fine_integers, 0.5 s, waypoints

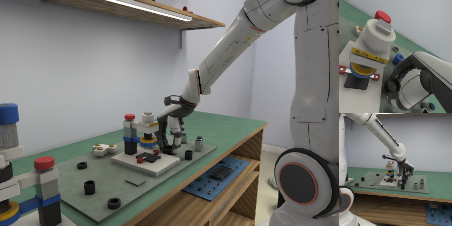R 594 -36 40, 0 0 -100, 100 0 0, 43, tips 21 35 176, 34 99 178, 9 98 177, -14 57 87, -30 57 78. Base. Camera -117 462 359, 80 -56 -21, -57 -82 1
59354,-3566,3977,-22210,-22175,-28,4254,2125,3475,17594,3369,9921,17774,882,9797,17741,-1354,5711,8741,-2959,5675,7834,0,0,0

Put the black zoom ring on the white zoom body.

59313,-3586,11979,-22213,-22187,-23,2785,2246,5556,17099,3260,8763,17495,883,8739,17367,-1401,5862,8045,-3027,5871,7306,-7,-3,0
